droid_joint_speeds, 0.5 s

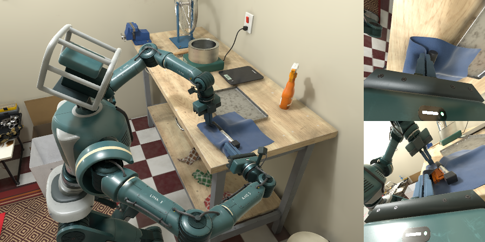R joints 80 57 -90 78 -1 74 -84, 497 -179 942, -10 99 0, 96 10 -26, 2. L joints 116 12 -107 82 -70 80 -15, 502 12 921, 14 0 -99, 98 17 13, 2. Torso joints 245. Base. Camera 78 -832 1647, 27 75 -61, 94 -34 -1

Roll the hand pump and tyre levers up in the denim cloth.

[0.00, 0.02, 0.00, 0.06, 0.00, -0.03, 0.00, 0.96, 0.01, 0.03, 0.00, 0.06, 0.00, 0.00, 0.03, 0.96, 0.000, 0.007, -0.004, 0.000]
